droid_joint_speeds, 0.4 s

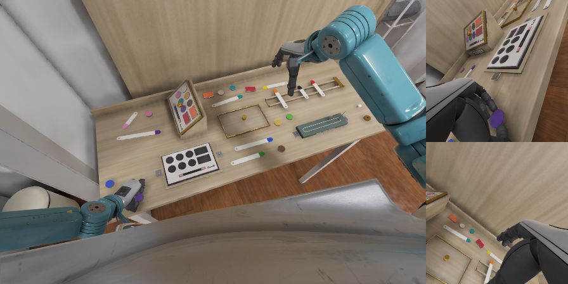R joints 27 43 -20 113 34 -85 30, 481 -300 294, 0 0 -100, 100 0 0, 96, tips 15 -12 123, 21 106 124, 4 106 125. L joints 43 47 -113 98 -21 -40 102, 301 208 -4, 0 0 -100, -93 37 0, 16, tips 17 -24 107, 17 -66 107, 6 -43 74. Torso joints 521. Base. Camera 83 -13 710, 47 -9 -88, -19 -98 0

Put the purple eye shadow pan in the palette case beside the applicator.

[0.00, 0.00, 0.00, 0.00, 0.00, 0.00, 0.00, 0.00, 0.000, 0.000, 0.000, 0.000, 0.000, 0.000, 0.000, 0.000, 0.000, 0.07, 0.07, -0.01, 0.15, 0.09, -0.05, -0.10, 1.00, 0.001, -0.010, -0.004, 0.003, 0.010, -0.004, 0.000, 0.000, -0.011, 0.000, 0.000, 0.000, 0.000]
